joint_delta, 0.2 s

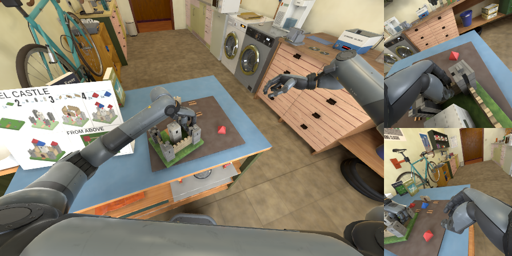R joints 50 69 -36 66 134 -71 -6, 634 -317 235, -28 74 -61, 93 35 1, 16, tips 17 30 123, 25 63 124, 6 63 125, -13 40 67. L joints 33 38 -38 111 61 -73 7, 526 42 83, -20 -6 -98, -61 79 7, 3, tips 17 -35 124, 24 -55 125, 6 -55 124, -14 -43 56. Torso joints 775. Base. Head 3 52. Camera 125 4 591, 62 4 -78, 6 -100 0

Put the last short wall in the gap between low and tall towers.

R501499500499500500500501t500500500i500501500m500500500r500501500 L502499499498500498501497t501497499i500502500m500502499r500500500 B500500500
